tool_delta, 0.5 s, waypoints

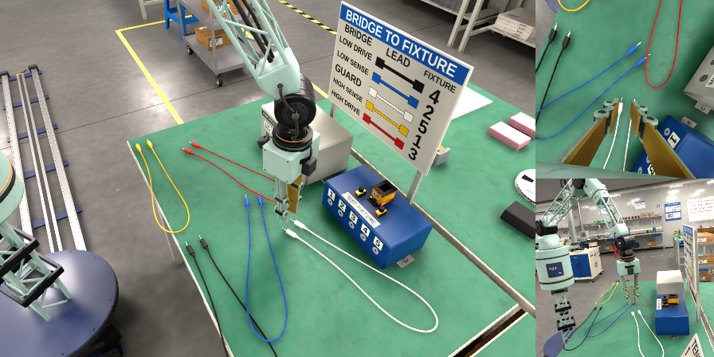R 59 756 644, 0 100 0, 61 0 79, 29. Base. Camera 841, 0 71 71, 100 -1 0

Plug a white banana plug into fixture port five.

R468489560500500501500 B500500500
